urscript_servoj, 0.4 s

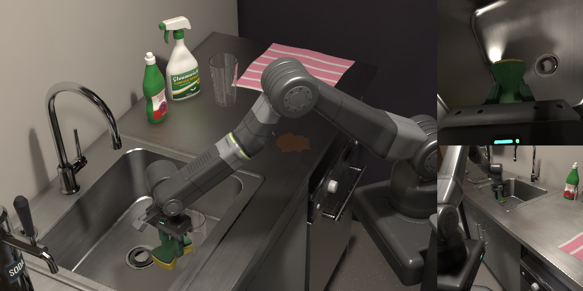R joints -89 61 60 0 58 145, 135 637 858, 0 0 -100, 83 56 0, 36. Torso joints 481. Camera -1030 797 2077, 77 -20 -61, -29 -96 -5
servoj([-1.5540, 1.0697, 1.0465, 0.0012, 1.0210, 2.5240])
rq_move(171)
set_torso([0.481])

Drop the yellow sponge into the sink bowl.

servoj([-1.5542, 1.0704, 1.0432, -0.0007, 1.0249, 2.5248])
rq_move(177)
